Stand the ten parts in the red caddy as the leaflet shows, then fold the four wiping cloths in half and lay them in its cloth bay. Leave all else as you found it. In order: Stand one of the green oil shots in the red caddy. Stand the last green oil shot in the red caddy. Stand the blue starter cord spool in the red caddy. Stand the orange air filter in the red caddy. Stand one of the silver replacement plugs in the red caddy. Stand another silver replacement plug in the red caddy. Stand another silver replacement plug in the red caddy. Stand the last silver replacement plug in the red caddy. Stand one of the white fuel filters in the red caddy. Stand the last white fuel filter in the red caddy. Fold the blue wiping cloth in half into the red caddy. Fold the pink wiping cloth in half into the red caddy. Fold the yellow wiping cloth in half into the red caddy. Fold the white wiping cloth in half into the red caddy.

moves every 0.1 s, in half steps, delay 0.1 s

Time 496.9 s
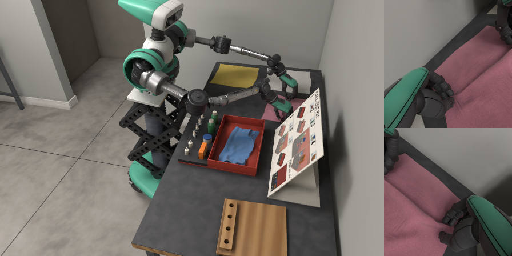C539 R605740563510599507598492480014t516532624i521560625m504563625r487559622l472561609e497692533 L623740607500600490415505552000t516457622i520442624m504442625r488445622l472443609e537690678

Rt499500500i500501500r500499500l500499500 Lm500503499
R503506500t499501500i500499500m500499500 L500504500t501487495
Ri500501500m500499500r500498500l500498500 Lt502485494i500509497m500504499
Rt500507498i500497499m500498499 Lm500504498
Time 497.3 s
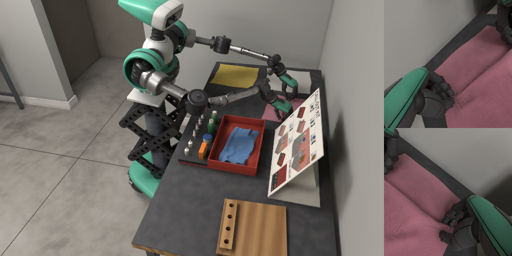C539 R605740563510599507598492480013t515532625i521559625m504562625r487558622l472560609e497691533 L623740607500600490415505552000t516456623i521442625m504442625r488446622l472444609e537690678

Rt500504500i500498500m500497500r500500499l500501500 Lt502484493
R501504498t500506499i500499500m500499500r500498500l500499500 Lt501485493r500501500
Rt501513496i500496498m500498499 L502506501
Rt500503500i500499500m500498500r500500501l501500500
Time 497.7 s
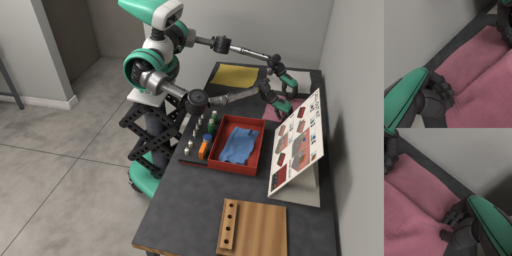C539 R605740563509599507598492480005t516537624i521556624m504560625r487556622l472558609e497692533 L623740607500600490415505552000t516456623i521442625m504443624r488446622l472444609e537690678

Rt499502501i500498501m500496501r500495500l501495500 Lt501484493m501504498
R500502500i500500502r500494500l500494500 L500504500
Rt499502501i500496500m500495500r500494499
R500506500t500504500i500494499m500494499r500494499l500494500
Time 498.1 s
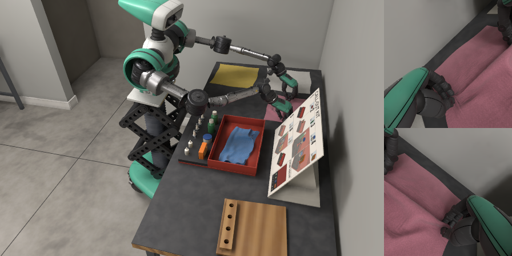C539 R606740563510599506598491480002t515540625i521556626m504557626r487551622l472553610e497692533 L623740607500600490415505552000t516456623i521442625m504443624r488447622l472444609e537690678

Rt500505500i500494499m500493499
Rt500503500i500494500m500498499
R497506500502500501500t500502499i500494499
Ri500493498
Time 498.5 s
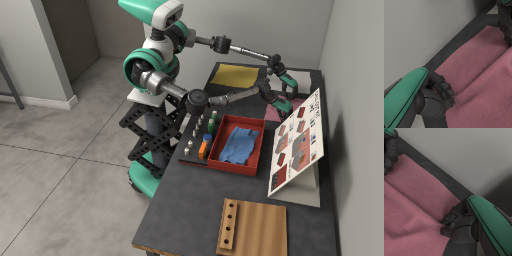C539 R606739563510599507598491480000t515539626i521554626m504556626r487547621l472549610e497692533 L623740607500600490415505552000t516456623i521442625m504443624r488447622l472444609e537690677

R500506500t500511496m500495498
R500506500t501519493i499490496m500493497
Rt502526489i498487494m501491496
hold
Rt502525490
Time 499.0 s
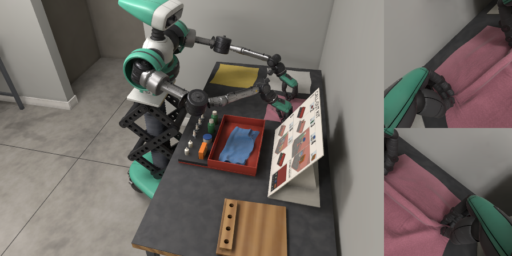C539 R605740563510599507598492480000t515540625i521554626m504555626r487547621l472549610e497692533 L623740607500600490415505552000t516456623i521442625m504443624r488447622l472444609e537690677

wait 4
Rt502523490i499486494m500492496r500501500l500501500 Lt501485494m500504499
Rt501515494i499492496m500496497r500505501l499505500 Lt500492497i499507498m500503499r500498500l500498500
R503504500t500504498i499498498m500498499r500507501l500506500 Lt499505501i499500500m500498501r500494500l500494500
Rt500492499i499507499m500506499r500515501l499513500 L503506500498500499500t499511502i500497501m500496501r500492500l500493500
Rt500496500i499502500m500501500r500506500l500505500 Lt499512502
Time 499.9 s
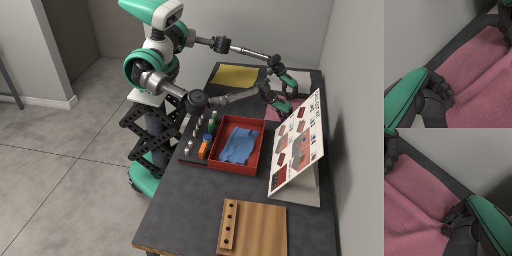C539 R606740563510599507598492480001t515540624i521555625m504556625r487554622l472556610e497692533 L623740606500599490415506552002t516459623i521442625m504443624r488442622l472439609e537690678

R503504500t500490500i500508500m500507500r500508499l500506499 Lt499515501i501494500m500492501r500494500l500494500
R503502500i500503500m500503500r500503499l501504500 L500504500i500498500m500494501r500498500l500498500
Rt499485500i500508500m500510500r500508500l499510500 Lt499518501i500495500m500490501r500495500l500495500
Rt499489501i500502500m500503500r500503500l501505500 L502504501498500499500i500497500r500497500
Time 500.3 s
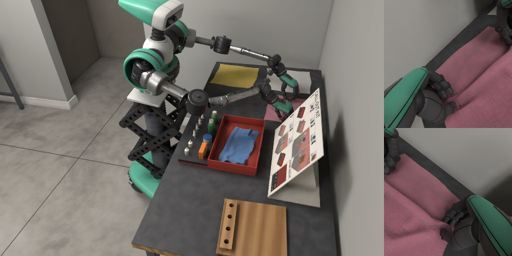C539 R606740563510599507598492480014t515533623i521562625m504563625r487563621l472564609e498692533 L624740606501599489415506552017t515468623i521437626m504436625r488436622l472434609e537690677

R500502500t499484501i500507500m500507500r500507500l501508500 Lt500517502i500495500m499489501r500494500l500494500
Ri500504500m500503500r500504500l501504500 Lt500516501i500496500m499492500
R500502500499500502500t499481500i500509500m500508500r500509500l500509500 L499506502t500517501i500495500m500497500r500495500l500495500
Rt500481500i500508500m500508500r500508500l500508500 L499506502501498498500t500516501m500501500
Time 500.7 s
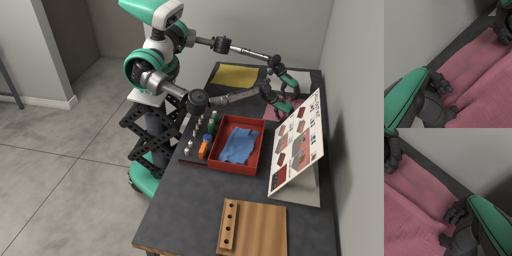C539 R606740563509599507598492480031t515523623i521569625m504569625r487570622l473572609e498691534 L624740606501599489415507552034t515477623i521431625m504426625r488430622l472428609e537690678

Rt500482500
L499506502500500500500t500504501i500502500r500502500l500502500
Lt500492500i500506499m500501499r500505500l500506500
R500504500t500494501 Lt501484498i500509498m500503499r500505500
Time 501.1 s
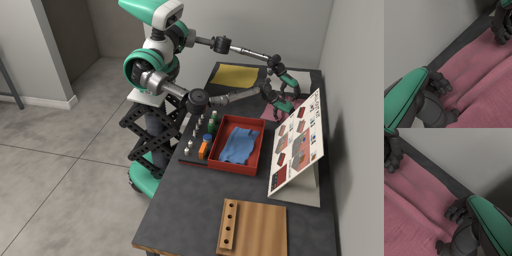C539 R606740563509599507598492480049t515511623i521575625m504576625r487576622l473578609e498691534 L624739606502599489415507552035t515480624i521432625m504428625r488431622l472429609e537690678

Rt500496501 Lt501482497i499508498m500504499
Rt500498501 L502508501t500500501i500494501m500500501r500496500l501495500
Rt500499501 Lt499509502r500495500
Rt500501501 Lt499512502
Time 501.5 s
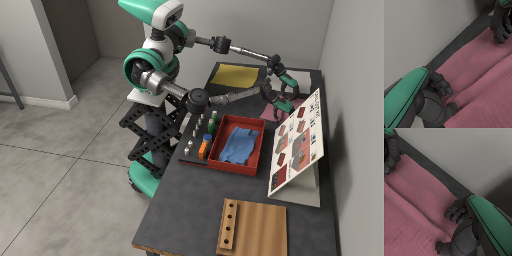C539 R607739563509599507598493480050t515511624i521575625m504576625r487576622l473578609e498691534 L624740606502599489415507552024t515470623i521431625m504430625r488430622l473428609e537690678

Rt500502501 Lt499513502
Rt499503500 Lt500513502
Rt499504500 Lt500513502
Rt499505500 Lt500513502
Rt500506500 Li500501500l500501500
Rt500507499 L498508503t500516501i500498500m500497500r500497500l500497500
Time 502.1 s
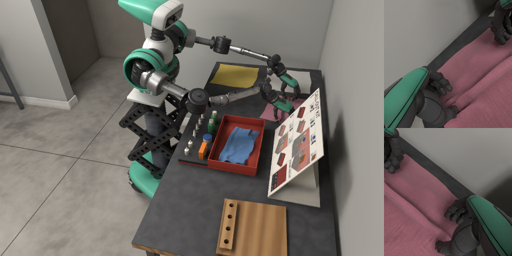C539 R606739563509599507598493480048t515512625i521575625m504576625r487576622l473578609e498691534 L624739606502599488415508552031t515475624i521429625m504429626r488429622l473427609e537690678

Rt500508499 L497508505t500513501i500501500m500500499r500501500l499500500
Rt500509499 L497508505502500501500t500518500i500495500m500495500r500496500l500495500
Rt500509499 L497508505t500513500i500499500m500499500r499500500l499500500
Rt500509499 L495508504500500503500t499519499i500494500m500494500r500494500l500495500
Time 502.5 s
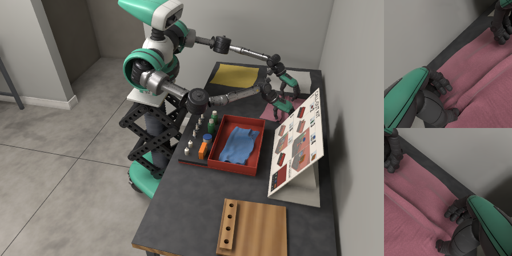C539 R606739563508599507598493480046t515514624i521575625m504576625r487576622l473578609e498691534 L623739606502599489415507552042t515483624i521426626m504426625r487426622l472423609e537690679

Rt500510499 L494508505500500503500t499513500i500499500m500499500r500498500l500499500
Lt499517499i500494500m500495500r500494500l500494500
L497506505502500501500r500496500l500496500
Rt500507500 L495506507t500514499i500494500m500494500r500494500l500495500
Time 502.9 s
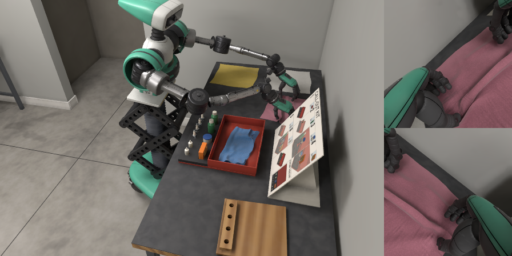C539 R606740563509599507598493480042t515519624i521575625m504576625r487576622l473578609e498691534 L622739607500599490415506552056t515492624i521421626m504422625r487421622l472419609e537690679

L494506505502500501500t500512499i500495500m500494500r500495500l500495500
Rt500506500 L495506504500500503500t500508499i500496500r500496500
L498506503t500505500
L498504503t500502500
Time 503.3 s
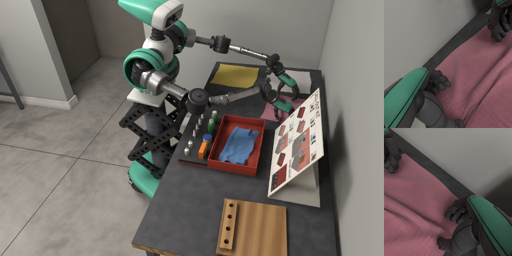C539 R606739563509599507598493480041t515519625i521575625m504576625r487576622l473578609e498691534 L621739608499600490415504552068t515499624i521416626m504416625r487416622l472414609e537690680

Rt500505499 Lt500495501i500504500m501503500r500504500l500505500
L500506503t501484500i499509499m501505499r500506500l500507500
L502506501t501476500i499513499m500508499r500507500
Rt501503500 Lt501476499i500511499m500507499r500506500l500504500
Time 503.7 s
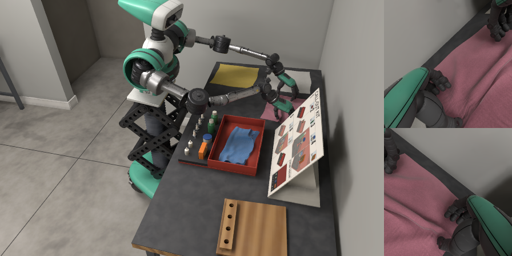C539 R606739563509599507598493480040t515521624i521575625m504576625r487576622l473578609e498691534 L621739608499600490415504552055t515493624i521425625m504421625r487421622l472420609e537690681

Lt499497500i500491501m500495501r500494500l500493500
Rt501501500
Lt499509500
Rt500501500 Lt500508500
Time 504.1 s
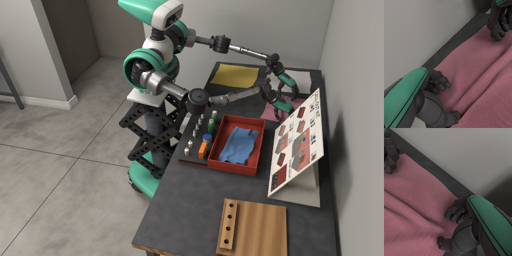C539 R606739563509599507598493480041t515520624i521575625m504576625r487576622l473578609e498691534 L621739608499600490415504552054t515486624i521416626m504416626r487416622l472413609e537690681

Rt500502500i500499500m500499500r500499500 Lt500502500m500502500r500501500l501501500
Rt500503500i500498500r500495500l500495500 L502506501t500499500i500503500m500505500r500505500l501505500
R504504498t500501500i500499500m500500501r500498500l500499500 L504506498t500498500
R507504497m500500501r500497500l500496500 L507506497t500497500i500503499m500505499r500505500l500504500
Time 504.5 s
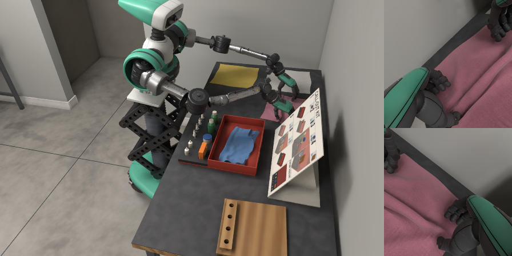C539 R606739563509599507598493480040t515519624i521574625m504575625r487573622l473575609e498691534 L621739608499600490415504552052t515486624i521418626m504420626r487419622l473418609e537690680

R507504497501500498500t500508499i500496500m500498500r500497500l500496500 L510506497t500496500i500504499m500505499r500505500l499504500
R508504499t500504500i500497500m500496500r500498500l500498500 L510504497500500497500i500505500m500505500r500505500
R508506499500500497500t500505499m500498499r500497500l500497500 L508504496t499500500i500505500m500504500r500505500l500504500
R508504499t500501500m500499500r500499500l500499500 L508506496i501505500m500504500r500504500l500504500
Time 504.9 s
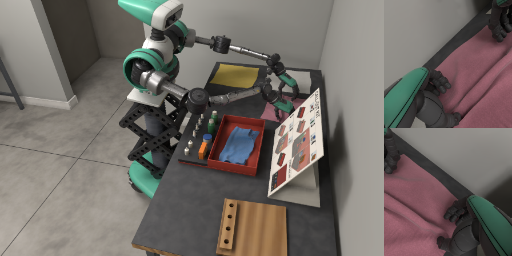C539 R607739562510599507598492480038t515519625i521571625m504572626r487570621l473572609e499691535 L622739607499600490415504552049t515488624i520423625m504426625r487425622l472422609e537690679

R507504497t500501500i500496500m500495500r500497500l500497500 L508506496t500499500i501505500m500504500r500504500l500504500
R508504499t500501500i500495500r500497500l500497500 L510504497500500497500t500498500i500504500m500504500r500504500l500504500
R508506499i500495500m500495500r500497500l500497500 L510504497498500496500t500498500i500504500m500504500r500504500l500504500
R508506499500502497500t500505500i500499500m500499500r500495500l500495500 L511506495i500505500m500504500r500504500l500504500
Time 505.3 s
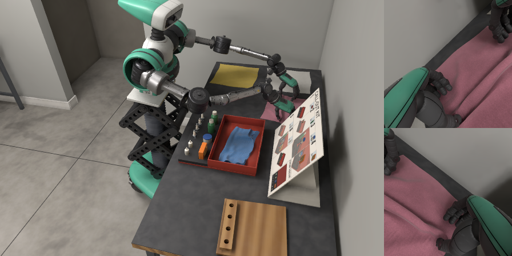C539 R608739562510599507598492480036t515516625i521567625m504568626r487567621l472569610e499691536 L623739607500599490415506552048t515492624i521429625m504431625r487430622l472427609e537690678

R508504496t501512498i500498499m500499499 L508506496t500497500m500504500r500504500l500505500
R508504496500500497500t500503500i500497500m500496500 L509506494t500496500i500504500m500504500r500504500l500505500
R510504497t500507499i500498500m500498500r500497500l500497500 L511504495t500495500i499500500m499500500r500505500l500506500
R508502499t500501500i500501500m500500501r500499500l500498500 L511504495t500487500i500502500m500500499
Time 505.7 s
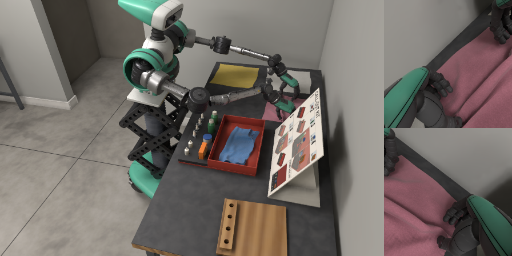C539 R609739562511599507598491480030t515520624i521564625m504565625r487563621l472564610e499691536 L624739606500599490415506552047t515496624i521433625m504435625r487435622l472433609e537690676

R507504497t500508500i500496500m500496500r500497500l500497500 L508504496498500496500t500496500i500503500m500503500r500503500l500503500
R508504499500500497500t500514500m500495500r500497500l500497500 L508504496i500505500r500504500l500504500
R508504499t500503500m500494500r500496500l500497500 L510504497i500505500m500504501r500504500l500504500
R508504499i500495500m500494500l500497500 L511504495i500505500m500504500r500504500l500504500
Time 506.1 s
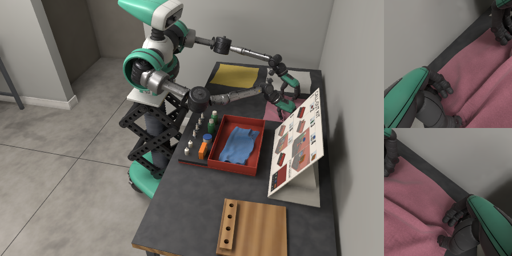C539 R610739562512599507597490480021t515524625i521560625m504561626r487559622l472561610e500691537 L626739605501599489415507552043t515495624i521437625m504438625r487440622l472438609e538690674

R510504497t500508498i500498499m500499499r500496500l500496500 L509504494497500498500i500505500m500505500r500504500l500504500
Rt500504500i500499500m500499500r500499500l500498500 L509504494i500505500m500505500r500506500l500506500
R507504497500502497500t500504500i500496500m500495500r500495500l500494500 L508504496i500505500m500505500r500506500l501506500
Ri500497501m500495500r500495500l500494500 L508504496500500497500i500505500m500505500r500506500l501506500
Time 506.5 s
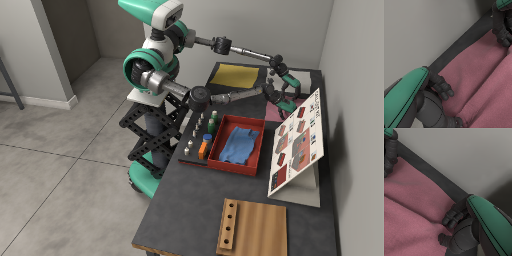C539 R611739562512599506597489480018t515525625i521558625m504557626r487556622l472557610e500691538 L627739605502599488415508552038t515496624i521443626m504443625r487446622l472444610e538689673

Ri500495500m500494500r500495500l501494500 Li500505500m500505500r500506500l500506500
Ri500495500m500494500r500494500l501495499 Li500506500m500505500r500505500l500505500
Ri500494500m500495500 L503504500i500506499m500505500
Ri500494499m500495499 Li500506499m500505500
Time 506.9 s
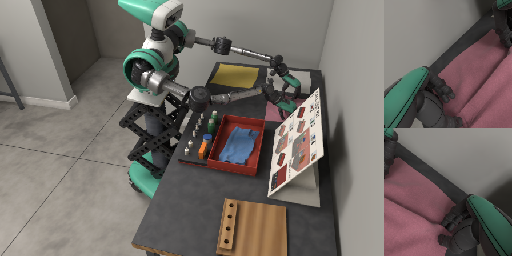C539 R611739562513599506597489480012t515524625i521552626m504550626r487549622l473550609e500691538 L627739604502599489415508552031t515495624i521450626m504449626r487452622l472450610e538689672

Rt500508499i500497499m500499499 Lt500483500m500502499
Rt501517497i499495498m500497499 Lt500489500i500500501m500501500
Rt502525494i499493497m501495498 Lt500484499i500502499m500502499
Rt502525492i499492496m501493497 Lt501478498i499506498m500505499
